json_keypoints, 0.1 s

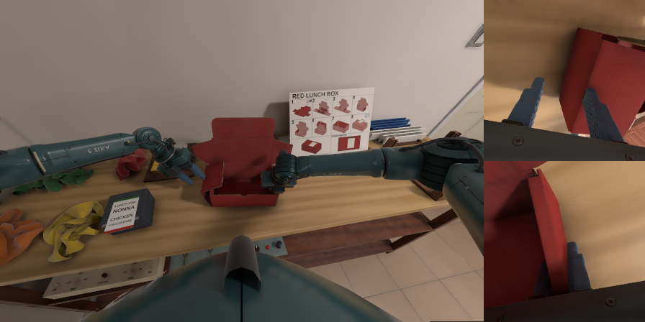R 497 -121 823, 37 2 -93, 2 -100 -1, 9. L 488 167 887, 2 -49 -87, 2 -87 49, 48. Base. Head 0 44. Camera 109 0 1338, 72 0 -69, 0 -100 0
{"right": {"points": [452.3, -123.0, 934.9, 496.5, -106.3, 823.6, 497.0, -135.3, 823.2]}, "left": {"points": [485.1, 225.9, 991.4, 488.3, 137.5, 903.5, 486.8, 196.6, 870.2]}, "base": [0.0, 0.0, 0.000], "head": [-0.001, 0.766]}

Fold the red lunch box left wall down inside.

{"right": {"points": [453.8, -123.7, 922.1, 497.5, -109.5, 810.6, 497.9, -133.8, 810.3]}, "left": {"points": [488.2, 197.0, 995.8, 491.3, 107.7, 908.8, 489.7, 166.6, 874.9]}}
